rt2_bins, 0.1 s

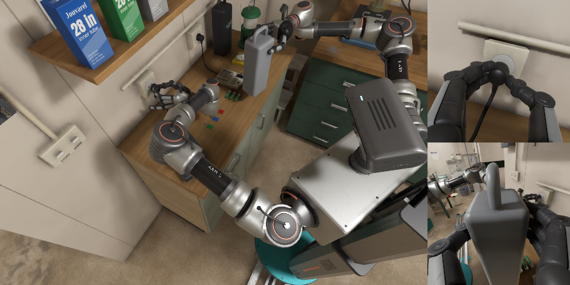R 584 -117 1199, -10 99 -13, 100 10 0, 71, tips 0 -46 145, 23 43 146, 0 43 146, -23 43 147. L 773 267 1052, 83 56 3, 55 -83 13, 19, tips 0 17 143, 23 -14 146, 0 -19 147, -23 -77 145. Base. Camera 30 458 1761, 46 -27 -85, -57 -82 -5

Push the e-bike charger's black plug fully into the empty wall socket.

0 128 128 128 128 128 128 141 128 128 128 128 128 128 128 128 128 128 128 128 130 129 128 128 128 128 246 128 129 129 128 128 129 128 129 127 128 128 128 128 128 128
